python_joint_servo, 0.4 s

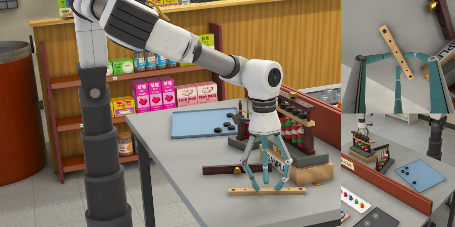R joints 54 86 -84 111 75 -63 17, 395 -523 879, 0 0 -100, 98 20 0, 45, tips 0 -28 200, 25 15 200, -25 15 200. Torso joints 485. Base. Camera -75 -1769 1468, 18 95 -28, 98 -20 -8
arm.servo_j([0.935, 1.495, -1.463, 1.942, 1.307, -1.104, 0.305])
arm.gripper.move(0.045)
arm.move_thumb(0.000, -0.028, 0.200)
arm.move_index(0.025, 0.015, 0.200)
arm.move_middle(-0.025, 0.015, 0.200)
torso.move(0.485)
base.move(0.000, 0.000, 0.000)

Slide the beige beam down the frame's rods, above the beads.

arm.servo_j([0.922, 1.482, -1.471, 1.928, 1.295, -1.084, 0.309])
arm.gripper.move(0.044)
arm.move_middle(-0.025, 0.014, 0.200)
